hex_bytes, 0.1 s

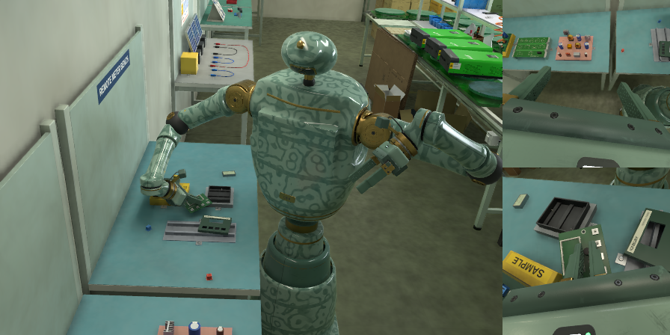R -159 974 1549, 70 56 44, 53 1 -85, 10. L 288 574 1025, -72 67 -16, 6 30 95, 110. Base. Camera 1774, 2 47 88, 100 -5 0

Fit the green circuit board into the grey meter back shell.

8028137D487E7DC7A6EE4800800800800800800000800800800
